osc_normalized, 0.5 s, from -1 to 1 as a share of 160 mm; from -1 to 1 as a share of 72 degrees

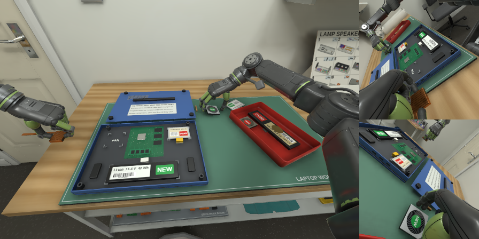R 578 -214 810, 1 13 -99, -1 99 13, 71, tips 15 4 124, 24 89 125, 6 89 125, -10 40 66, -22 39 59. L 441 321 853, 0 -1 -100, 6 100 -1, 19, tips 17 -23 107, 17 -69 108, 6 -45 63, -10 -43 56, -22 -42 51. Base. Head -7 43. Camera 104 -9 1206, 72 -9 -68, -12 -99 0

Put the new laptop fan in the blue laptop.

[-0.001, -0.001, -0.004, -0.001, 0.002, 0.000, -0.17, -0.002, 0.041, -0.001, 0.000, -0.056, 0.000, 0.000, -0.055, 0.000, 0.000, 0.000, 0.000, 0.000, 0.000, 0.000, 0.000, 0.000, 0.000, 0.000, 0.000, 0.000, 0.91, 0.000, 0.000, 0.000, 0.000, 0.000, 0.000, 0.000, 0.000, 0.000, 0.000, 0.000, 0.000, 0.000, 0.000, 0.000, 0.000, 0.000, 0.000, 0.000, 0.000]
